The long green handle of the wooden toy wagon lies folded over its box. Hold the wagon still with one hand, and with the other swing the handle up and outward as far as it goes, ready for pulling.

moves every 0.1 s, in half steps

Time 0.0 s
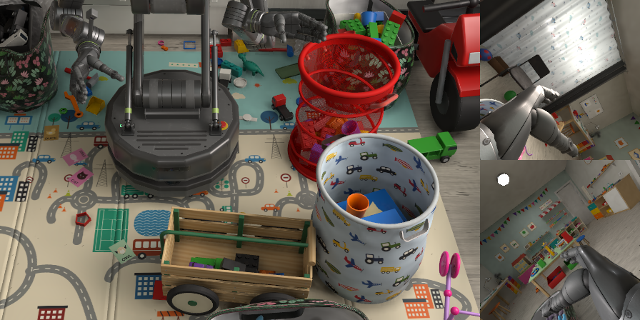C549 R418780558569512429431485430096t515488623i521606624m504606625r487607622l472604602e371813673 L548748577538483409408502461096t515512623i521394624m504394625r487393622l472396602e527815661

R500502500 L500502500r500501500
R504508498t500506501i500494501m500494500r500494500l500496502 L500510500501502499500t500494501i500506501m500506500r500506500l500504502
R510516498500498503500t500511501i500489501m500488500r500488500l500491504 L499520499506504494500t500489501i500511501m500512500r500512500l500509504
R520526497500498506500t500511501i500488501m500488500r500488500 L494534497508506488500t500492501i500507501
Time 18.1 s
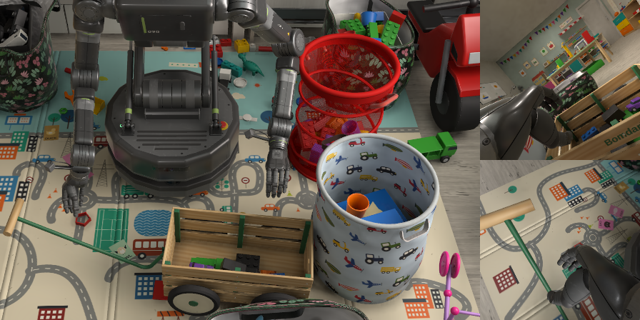C549 R376927564506575435450559563057t515511625i521583625m504583626r487584622l472585610e382860655 L540902570495579439507562578057t515489624i521417625m504417625r487417622l472398604e555841684

Ll500503502
Ll500504502
Ll500503502
Ll500503502
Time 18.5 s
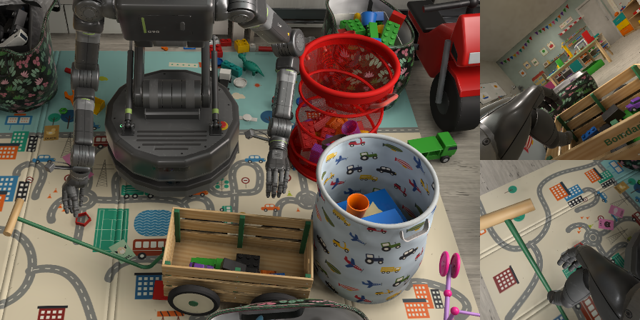C549 R376927564506575435450559563057t515511625i521583625m504583626r487584622l472585610e382860654 L540902570495579438507562578057t515489624i521417625m504417625r487417622l472403606e555841684

R499500501 Ll500503501
Ll500504502
Ll500503501
R500502500 Ll500502501
Ll500503501
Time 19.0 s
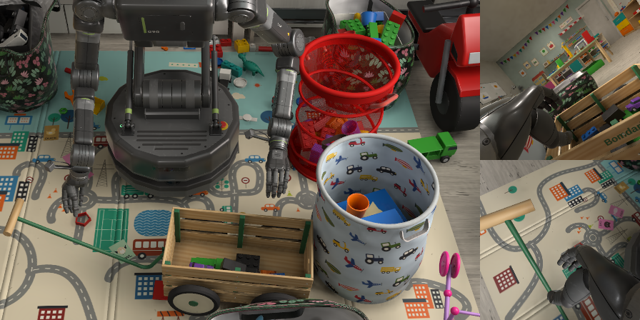C549 R376927564506575435450559563057t515511625i521583625m504583626r487584622l472585610e382860655 L540902570495579438507562578057t515489624i521417625m504417625r487417622l472408608e555841684

Ll500503501
Ll500504500
Ll500501500
Ll499500500
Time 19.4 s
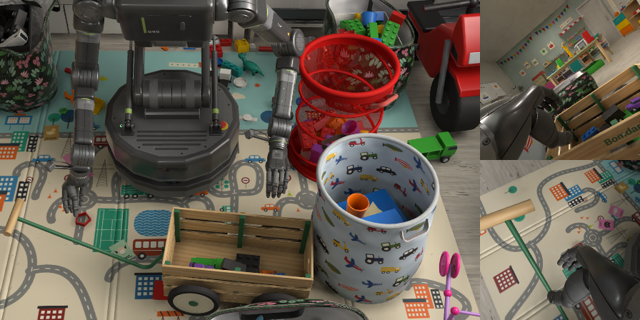C549 R376927564506575435450559563057t515511625i521583625m504583626r487584622l472585610e382860655 L540902570495579438507562578057t515489624i521417625m504417625r487417622l472412609e555841684

Ll500502500
hold
hold
hold
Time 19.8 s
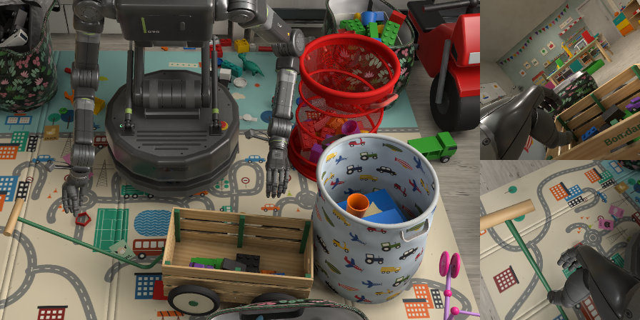C549 R376927564506575435450559563057t515511625i521583625m504583626r487584622l472585610e382860655 L540902570495579438507562578057t515489624i521417625m504417625r487417622l472415609e555841684

hold
hold
hold
hold
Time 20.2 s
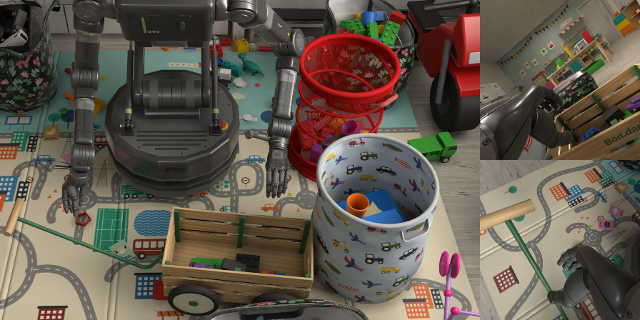C549 R376927564506575435450559563057t515511625i521583625m504583626r487584622l472585610e382860655 L540902570495579438507562578057t515489624i521417625m504417625r487417622l472415609e555841684

done
